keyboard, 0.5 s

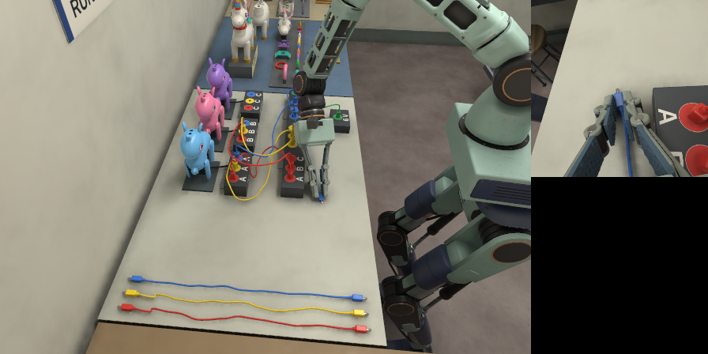R 148 727 697, 10 70 -70, -99 0 -14, 11. Base. Camera 749, 0 70 72, 100 -1 0

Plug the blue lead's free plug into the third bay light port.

> a12 r76 w26 i8 j1 x11
